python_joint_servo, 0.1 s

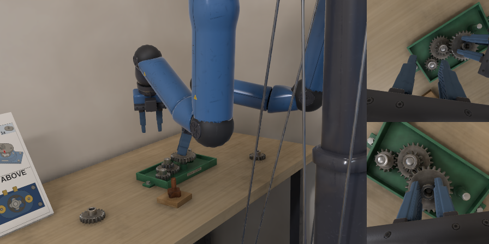R joints -35 6 95 7 -84 158, 444 71 955, 18 27 -95, 84 -54 0, 24. L joints -2 -3 125 7 -106 158, 444 178 1054, 27 -13 -95, -45 -89 0, 38. Torso joints 831. Base. Camera -616 767 1375, 81 -54 -25, -56 -82 -5
right.servo_j([-0.608, 0.110, 1.666, 0.124, -1.467, 2.757])
right.gripper.move(0.024)
left.servo_j([-0.027, -0.061, 2.190, 0.130, -1.850, 2.754])
left.gripper.move(0.038)
torso.move(0.831)
base.move(0.000, 0.000, 0.000)

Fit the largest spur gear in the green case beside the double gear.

right.servo_j([-0.608, 0.105, 1.639, 0.125, -1.436, 2.753])
right.gripper.move(0.000)
left.servo_j([-0.027, -0.062, 2.192, 0.130, -1.850, 2.755])
